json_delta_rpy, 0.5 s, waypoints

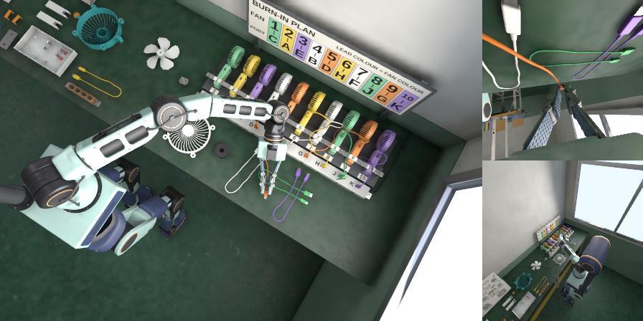R 358 -495 58, -75 -35 -56, 41 -91 1, 11. Base. Camera 200 -506 1232, 16 12 -98, 52 -85 -1

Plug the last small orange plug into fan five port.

{"arm": {"position": {"x": 44.3, "y": 55.7, "z": 108.4}, "rotation": {"roll": 7.2, "pitch": -15.8, "yaw": -23.8}, "grip": 0.00}, "base": {"forward": 0.0, "left": -0.2, "turn_left": 0.0}}
